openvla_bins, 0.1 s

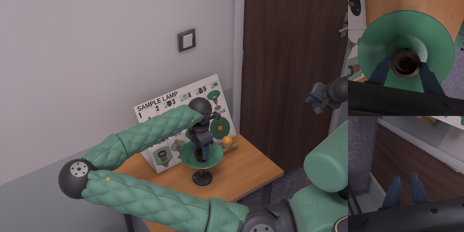R 530 -54 1535, -21 17 96, -84 -54 -8, 20. L 107 141 1561, 7 79 61, 44 52 -73, 54. Camera 1220, -7 -79 -61

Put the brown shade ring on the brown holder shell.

128 128 128 128 128 128 47 128 129 129 128 128 128 102
